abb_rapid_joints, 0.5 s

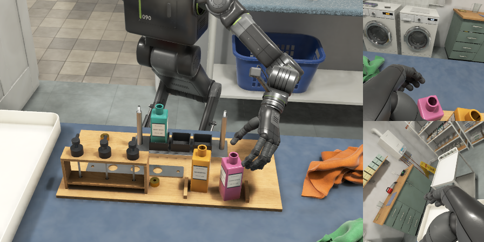R joints 118 49 -67 118 -128 94 -25, 498 -186 536, 83 53 -18, 50 -85 -17, 96, tips 15 -12 123, 21 106 124, 4 106 125, -13 107 122, -28 104 102. L joints 35 56 -3 83 61 -63 49, 582 485 165, 42 -53 -74, -79 -62 0, 76, tips 15 -2 124, 21 -93 125, 4 -92 125, -13 -92 122, -28 -94 107. Torso joints 292. Base. Camera 1506 694 933, -75 -31 -59, -40 92 3
T_ROB_R: MoveAbsJ [117.8,49.2,-66.6,117.6,-127.7,93.6,-25.2], vmax, fine, tool0;
T_ROB_R: g_MoveTo 96.0;
T_ROB_R: Set_thumb [14.9,-12.0,123.1];
T_ROB_R: Set_index [21.1,105.6,124.2];
T_ROB_R: Set_middle [3.9,106.3,125.3];
T_ROB_R: Set_ring [-12.6,106.7,121.6];
T_ROB_R: Set_little [-28.2,104.4,102.2];
T_ROB_L: MoveAbsJ [34.5,56.2,-2.8,83.5,61.5,-62.7,48.7], vmax, fine, tool0;
T_ROB_L: g_MoveTo 75.9;
T_ROB_L: Set_thumb [14.6,-1.5,124.3];
T_ROB_L: Set_index [20.7,-92.5,125.0];
T_ROB_L: Set_middle [4.1,-92.3,125.1];
T_ROB_L: Set_ring [-12.8,-92.4,121.7];
T_ROB_L: Set_little [-27.5,-93.9,107.5];
Set_torso [292.4];
Set_base [0.0,0.0,0.0];

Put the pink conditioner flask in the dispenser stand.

T_ROB_L: MoveAbsJ [32.5,54.6,-3.2,83.1,60.3,-60.2,48.2], vmax, fine, tool0;
T_ROB_L: g_MoveTo 57.6;
T_ROB_L: Set_thumb [14.6,-12.5,124.3];
T_ROB_L: Set_index [20.7,-79.5,125.0];
T_ROB_L: Set_middle [4.1,-81.3,125.1];
T_ROB_L: Set_ring [-12.8,-81.4,121.7];
T_ROB_L: Set_little [-27.5,-82.9,109.5];
Set_base [0.1,0.0,0.0];
